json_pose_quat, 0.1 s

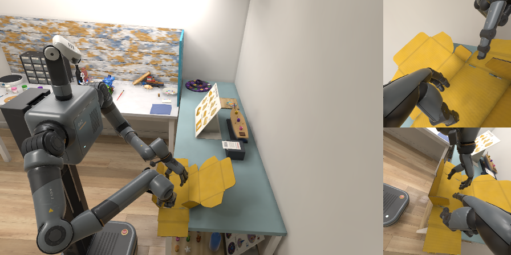R 476 -170 960, -9 -24 -97, 27 93 -25, 4, tips 39 71 102, 33 142 98, 6 41 64, -13 38 59. L 504 46 916, -4 0 -100, -98 19 4, 61, tips 17 -9 124, 27 -85 125, 6 -86 125, -16 -86 121. Base. Camera 576 -792 1838, -1 83 -56, 100 5 7
{"right": {"position": [0.476, -0.170, 0.960], "rotation": [0.026, -0.140, -0.982, 0.125], "gripper": 0.004, "thumb": [0.039, 0.071, 0.102], "index": [0.033, 0.142, 0.098], "middle": [0.006, 0.041, 0.064], "ring": [-0.013, 0.038, 0.059]}, "left": {"position": [0.504, 0.046, 0.916], "rotation": [0.017, 0.636, -0.772, -0.011], "gripper": 0.061, "thumb": [0.017, -0.009, 0.124], "index": [0.027, -0.085, 0.125], "middle": [0.006, -0.086, 0.125], "ring": [-0.016, -0.086, 0.121]}, "base": [0.000, 0.000, 0.000]}

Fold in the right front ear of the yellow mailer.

{"right": {"position": [0.481, -0.154, 0.972], "rotation": [0.051, -0.179, -0.980, 0.066], "index": [0.033, 0.142, 0.097], "middle": [0.006, 0.040, 0.065]}, "left": {"position": [0.468, 0.056, 0.938], "rotation": [0.051, 0.673, -0.736, -0.048], "thumb": [0.017, -0.008, 0.124], "ring": [-0.016, -0.085, 0.121]}}
